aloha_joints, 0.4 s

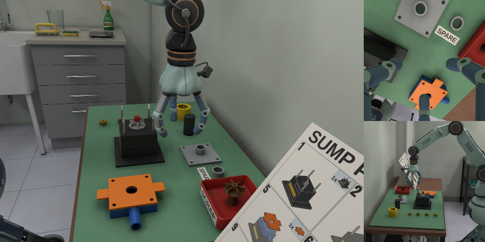R joints 9 21 97 3 52 80, 483 -78 148, 1 1 -100, -1 -100 -1, 73, tips 0 -45 147, 38 22 147, -39 22 147. Torso joints 235. Base. Camera 331 -611 435, 26 86 -45, 96 -26 6
[0.161, 0.370, 1.693, 0.045, 0.903, 1.389, 0.52, 0.000, -0.045, 0.147, 0.038, 0.022, 0.147, -0.039, 0.022, 0.147, 0.235, 0.000, 0.000, 0.000]

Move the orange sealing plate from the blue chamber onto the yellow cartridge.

[0.306, 0.301, 1.962, 0.085, 0.719, 1.211, 0.71, 0.000, -0.061, 0.147, 0.053, 0.031, 0.147, -0.053, 0.031, 0.147, 0.235, 0.000, 0.000, 0.000]
